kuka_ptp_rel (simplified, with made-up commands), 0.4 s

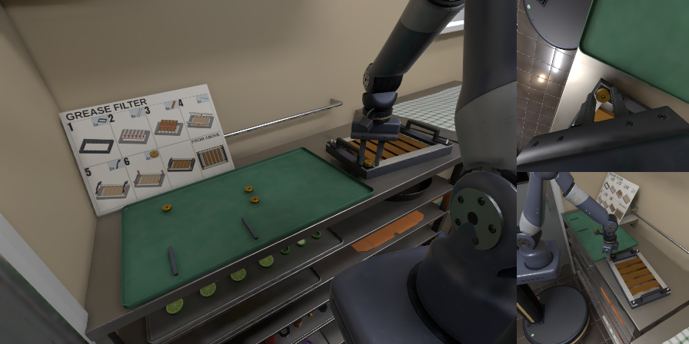R joints 11 35 98 0 47 -160, 460 -78 55, 0 0 -100, 52 85 0, 29. Torso joints 532. Base. Camera -83 298 417, 85 -9 -52, -17 -98 -10

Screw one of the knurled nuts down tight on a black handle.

PTP_REL {A1 -0.05, A2 0.07, A3 -0.03, A4 0.01, A5 -0.08, A6 -0.11}
GRIP(11.8)
